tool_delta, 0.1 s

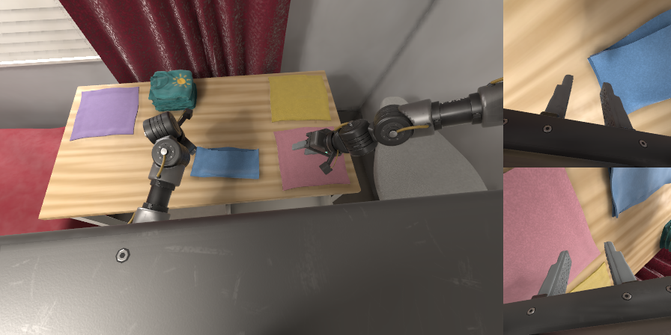R 169 657 358, -50 82 28, -85 -53 4, 46. L -229 695 385, 3 97 26, 74 15 -65, 38. Base. Camera 1617, 0 91 40, 100 0 0

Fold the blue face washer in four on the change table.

R500500500 L500504504499503489500 B500500500
